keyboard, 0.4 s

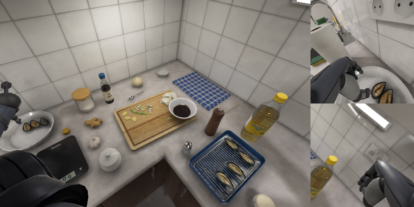R 524 333 265, 24 91 32, 56 -40 73, 0, tips 21 44 80, 17 48 125, 6 44 74, -10 40 66, -22 39 60. L -672 557 403, -16 94 30, 91 3 41, 28, tips 15 -17 124, 15 -76 125, 7 -44 74, -10 -40 66, -22 -39 59. Base. Head 25 46. Camera 649, 0 72 70, 100 0 0

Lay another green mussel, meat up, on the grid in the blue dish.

L> a1 f2 w2 q2 x1
